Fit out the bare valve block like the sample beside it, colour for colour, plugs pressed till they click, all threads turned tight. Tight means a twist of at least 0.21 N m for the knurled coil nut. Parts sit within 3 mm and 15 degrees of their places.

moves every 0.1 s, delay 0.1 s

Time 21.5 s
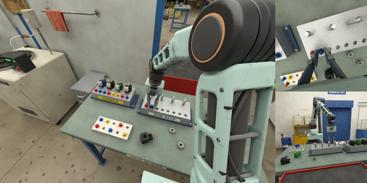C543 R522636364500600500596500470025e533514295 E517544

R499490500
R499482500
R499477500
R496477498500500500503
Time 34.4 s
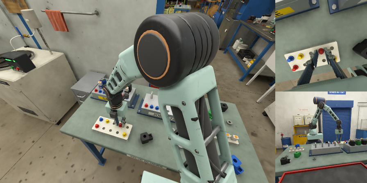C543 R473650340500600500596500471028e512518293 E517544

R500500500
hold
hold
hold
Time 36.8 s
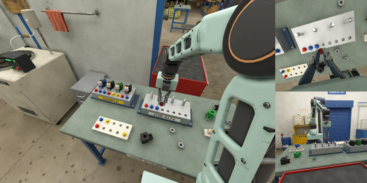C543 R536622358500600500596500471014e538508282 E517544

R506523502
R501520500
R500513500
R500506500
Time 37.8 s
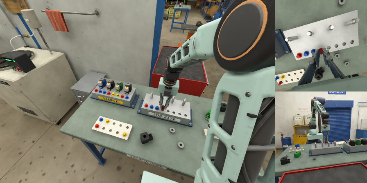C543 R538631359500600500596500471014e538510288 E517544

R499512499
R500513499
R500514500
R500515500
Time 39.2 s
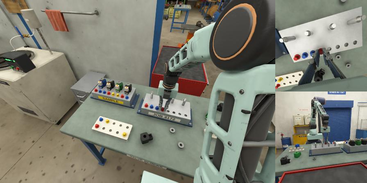C543 R538636359500600500596500471014e538511290 E517544

hold
hold
R500500500500500500510
hold
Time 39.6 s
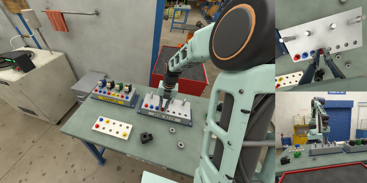C543 R538636359500600500596500471014e538511291 E517544

hold
R500500499
R499497500
R499491500
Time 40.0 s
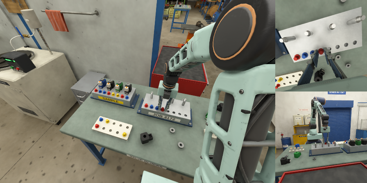C543 R538636359500600500596500471025e538511290 E517544

R499483500
R499477499
R496478497500499500503
R490483494
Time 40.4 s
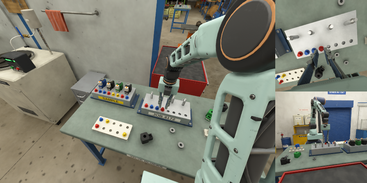C543 R538628358500600501596500471025e538509287 E517544

R482492490
R474500485
R467505481
R461507478
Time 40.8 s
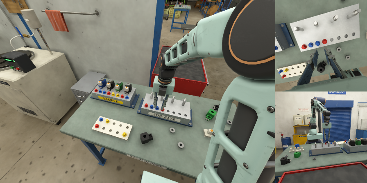C543 R530625354500600501596500472028e536507281 E517544

R458508476
R455508474
R457508475
R456509475
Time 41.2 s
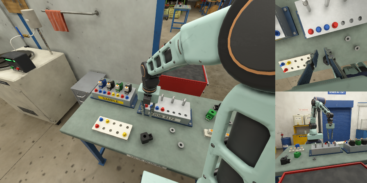C543 R510629343501600501596500472028e532506277 E517544

R457508476
R457508475
R460508477
R465510479
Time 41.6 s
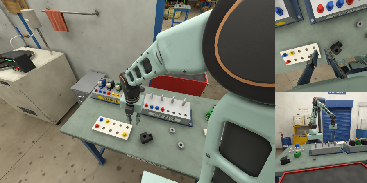C543 R491632332501600501596500472028e527506275 E517544

R473514484
R482519489
R490521494
R495517498
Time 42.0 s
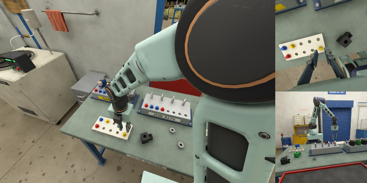C543 R481638326501600501596500472028e522508278 E517544

R499510500
hold
hold
R500500500
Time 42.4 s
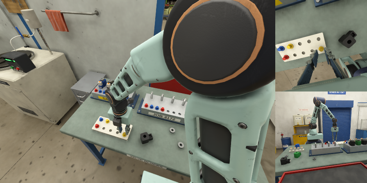C543 R480643326500600500596500472028e520509281 E517544

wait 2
R500504499
R499509499
R500513499
R500514500
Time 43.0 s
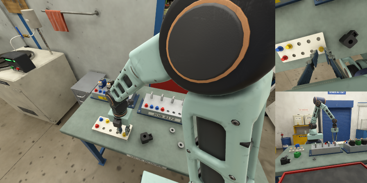C543 R480645325500600500596500472028e519510282 E517544

R500512500
R500509500
hold
hold
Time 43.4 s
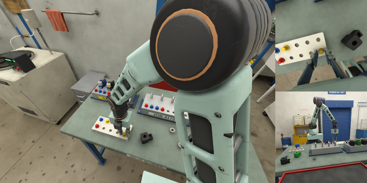C543 R480650325500600500596500472028e517512285 E517544

R500500500500500500479
hold
hold
hold
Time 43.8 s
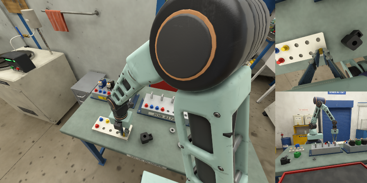C543 R480650325500600500596500472015e517512285 E517544

hold
hold
R500499500
R500493500
R500484500
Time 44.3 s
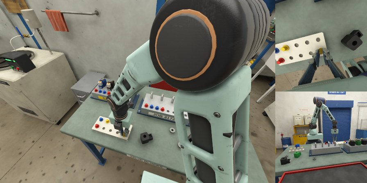C543 R480650325500600500596500472014e517512285 E517544

R504473502
R509464504
R520467510
R531475515
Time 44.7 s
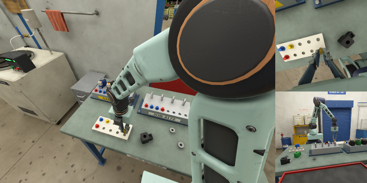C543 R482639326500600501596500472014e522508278 E517544

R540483520499501500500
R546487522
R549488523
R549488523
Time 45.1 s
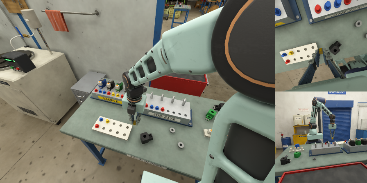C543 R498631334499600500596501471014e529505274 E517544

R550488523
R549489523
R549489523
R547489523
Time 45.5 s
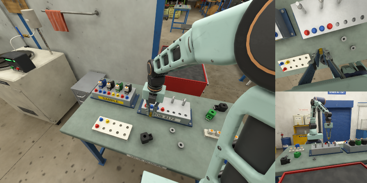C543 R520625344499600500596501471014e535505274 E517544

R543490521
R538492517
R532498515
R525507512
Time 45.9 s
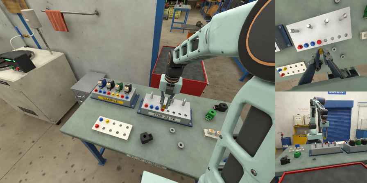C543 R539621353500600500596500471014e539506278 E517544

R516518508
R507524504
R502521501
R500514500
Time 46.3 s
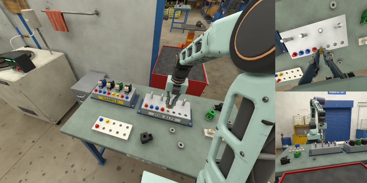C543 R547627356500600500596500471014e541509285 E517544

R500506499
hold
hold
R499500500
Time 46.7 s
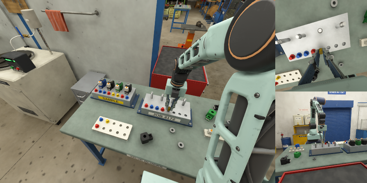C543 R547631356500600500596500471014e541509286 E517544

hold
hold
hold
R500504499
R499509498
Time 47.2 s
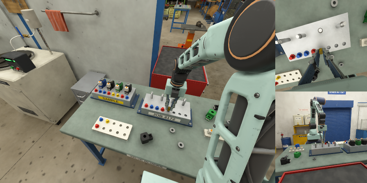C543 R547631356500600500596500471014e541509286 E517544

R499513498
R499513499
R499513499
R499514499
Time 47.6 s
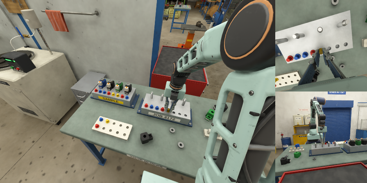C543 R547635356500600501596500471014e541510288 E517544

R499508499
R499505499
R499501499
R499499499
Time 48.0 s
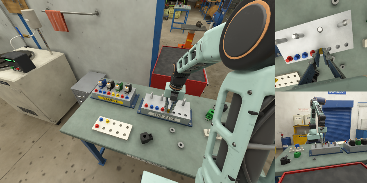C543 R547636356500600501596500471014e541510289 E517544

R499498499
hold
hold
R500500500500500500500
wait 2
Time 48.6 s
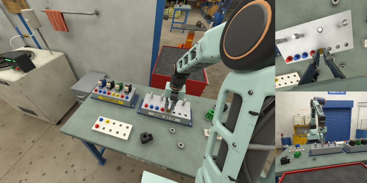C543 R547636356500600500596500471014e541510288 E517544

hold
R500500499500500500510
hold
hold
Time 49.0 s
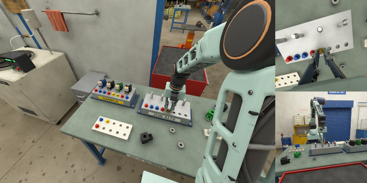C543 R547636356500600500596500471021e541510288 E517544

hold
R499497501
R499490500499500500500
R498482500
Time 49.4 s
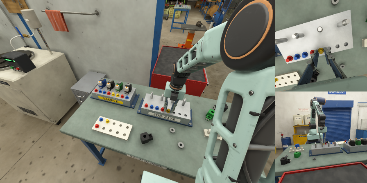C543 R546635356500600500596500471025e541510288 E517544

R498476499
R494476499500500500503
R485484499
R475493498
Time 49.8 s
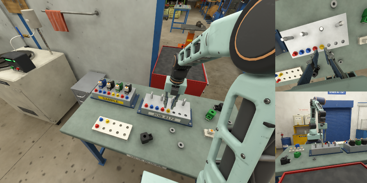C543 R544625356500600500596500471028e540508283 E517544

R464500496
R456503495
R451504495
R448505495
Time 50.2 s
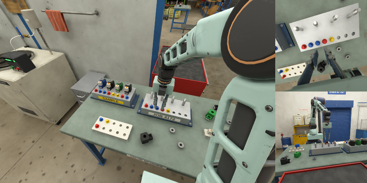C543 R528625354501600500596499471028e536507282 E517544

R447505495
R446505495
R448505494
R448504494
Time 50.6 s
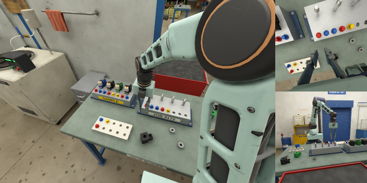C543 R504627352501600500596499471028e530509284 E517544

R448504495
R447505495
R447505494
R448504494
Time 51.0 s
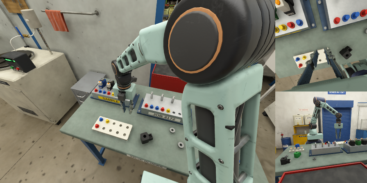C543 R481629350501600499596499471028e522512288 E517544

R449504495
R452507495
R458511496
R466516496
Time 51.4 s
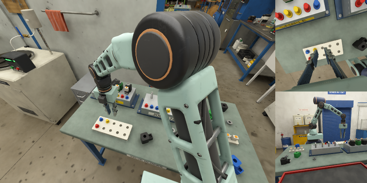C543 R462631348501600499596499471028e511517292 E517544

R478523498
R488525499
R496518500
R500511500
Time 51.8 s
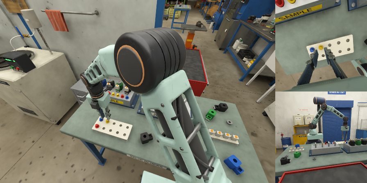C543 R451641347500600499596499471028e504523296 E517544

R501504500
hold
hold
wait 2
R500504501
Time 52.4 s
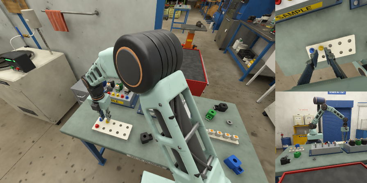C543 R451643347500600499596500471028e503524297 E517544

R501509502
R501513502
R500514501
R500512500
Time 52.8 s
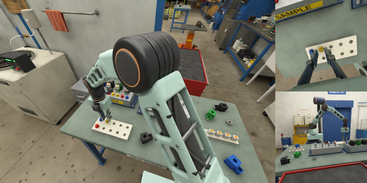C543 R451646347500600499596500471028e502525298 E517544

R500508500
hold
hold
R500500500500500500479
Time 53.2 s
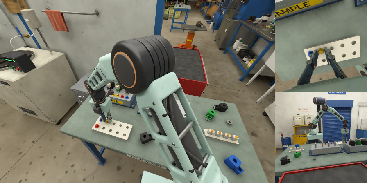C543 R451650347500600499596500471028e501527300 E517544

hold
hold
hold
hold
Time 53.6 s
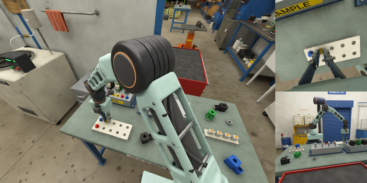C543 R451650347500600499596500471016e501527300 E517544

hold
R500499500
R500494500
R500486500
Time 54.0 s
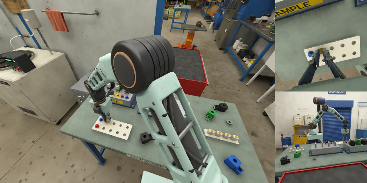C543 R451650347500600499596500471014e501527300 E517544

R503475500
R508467500
R520469501
R532476502
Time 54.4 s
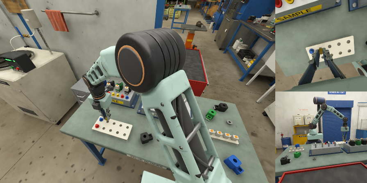C543 R452642347500600500596500471014e505522296 E517544

R542485503
R547490504
R550492504
R552492504
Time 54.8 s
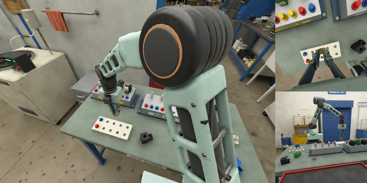C543 R467632348499600500596501471014e515515291 E517544

R552492504
R553492504
R552492504
R553491504
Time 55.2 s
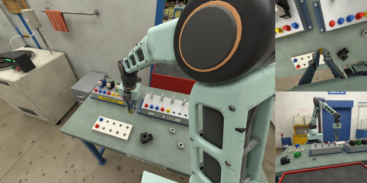C543 R493629350500600500596500471014e525510285 E517544

R552491504
R552492504
R552492504
R553492504500500500500
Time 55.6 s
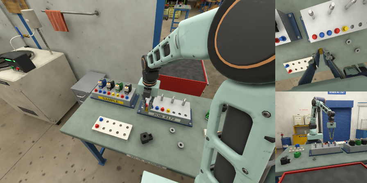C543 R515625351500600500596500471014e533507281 E517544

R552492503
R551492503
R546493503
R540495503
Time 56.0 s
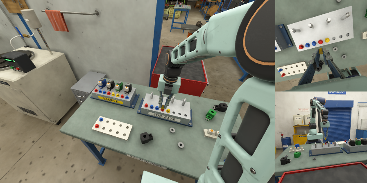C543 R538621353499600500596501471014e539506278 E517544

R532502503
R526511502
R516520502
R508525501
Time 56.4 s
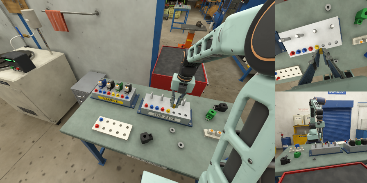C543 R553622354500600500596500471014e542507280 E517544

R502521500
R500513500
R499505500
hold
